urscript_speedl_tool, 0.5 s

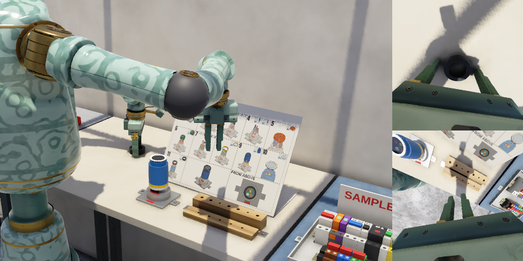R 55 512 1185, -1 100 0, 99 1 12, 17. L -204 732 1658, -1 100 1, -1 1 -100, 85. Base. Camera 748, 1 37 93, 100 -2 0

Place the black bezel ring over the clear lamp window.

speedl(in_tool([0.000, 0.000, 0.000, 0.00, 0.00, 0.00]), a=5) # right
rq_move(216) # right
speedl(in_tool([-0.001, -0.001, 0.003, 0.00, 0.00, 0.00]), a=5) # left
rq_move(135) # left
set_base([0.000, 0.000, 0.000])
